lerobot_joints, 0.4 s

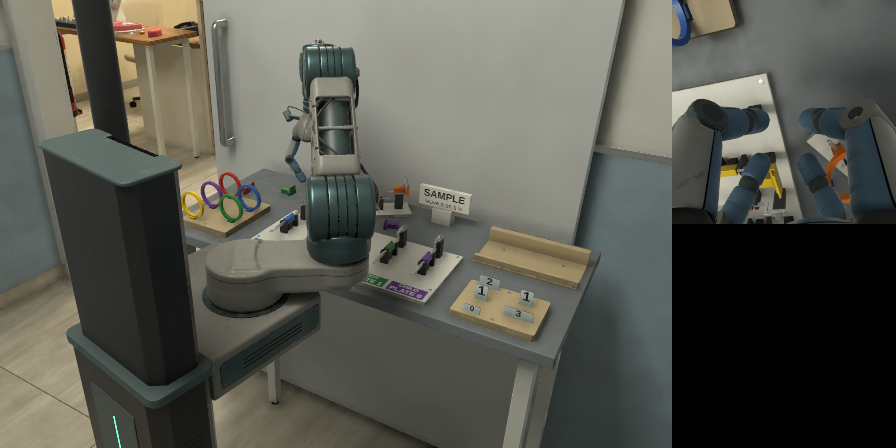R joints 45 -92 38 69 -2 77 96, 483 218 107, -6 -5 -100, 68 -73 0, 45, tips 0 -32 158, 32 0 158, 0 32 157, -33 0 158. Torso joints 573. Base. Camera -541 -725 682, 68 58 -45, 65 -76 1
{"j1.pos": 44.9, "j2.pos": -91.9, "j3.pos": 38.1, "j4.pos": 69.4, "j5.pos": -2.3, "j6.pos": 77.0, "j7.pos": 96.0, "grip.pos": 28, "thumb_x.pos": 0.0, "thumb_y.pos": -31.8, "thumb_z.pos": 157.5, "index_x.pos": 32.2, "index_y.pos": 0.0, "index_z.pos": 157.6, "middle_x.pos": 0.0, "middle_y.pos": 32.2, "middle_z.pos": 157.1, "ring_x.pos": -32.8, "ring_y.pos": 0.0, "ring_z.pos": 157.7, "t1.pos": 573.5, "forward.pos": 0.0, "left.pos": 0.0, "turn_left.pos": 0.0}

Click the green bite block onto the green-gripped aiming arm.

{"j1.pos": 29.6, "j2.pos": -82.5, "j3.pos": 49.7, "j4.pos": 54.8, "j5.pos": 2.8, "j6.pos": 76.9, "j7.pos": 62.2, "grip.pos": 28, "thumb_x.pos": 0.0, "thumb_y.pos": -32.5, "thumb_z.pos": 156.7, "index_x.pos": 31.9, "index_y.pos": 0.0, "index_z.pos": 157.6, "middle_x.pos": 0.0, "middle_y.pos": 32.8, "middle_z.pos": 157.4, "ring_x.pos": -32.4, "ring_y.pos": 0.0, "ring_z.pos": 157.6, "t1.pos": 573.9, "forward.pos": 0.1, "left.pos": 0.0, "turn_left.pos": 0.0}
